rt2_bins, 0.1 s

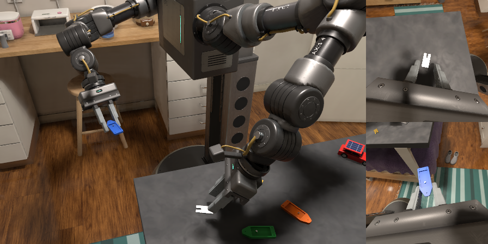R 432 234 35, -14 69 -71, 98 21 1, 27. L 276 602 38, 44 -24 -87, -48 -88 -1, 36. Camera 519 1010 596, -31 -75 -59, -92 38 0

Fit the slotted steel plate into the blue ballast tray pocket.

0 128 128 128 128 128 128 204 129 128 125 128 128 128 172
